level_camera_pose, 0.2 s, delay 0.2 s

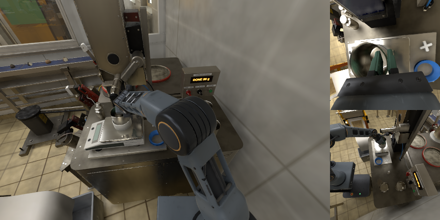R -203 506 521, -23 81 54, 97 12 23, 15. Base. Camera 701, 0 69 72, 100 0 0
R449627380477581554597512523015 B500500500

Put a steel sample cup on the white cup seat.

R449627380477581554596512523032
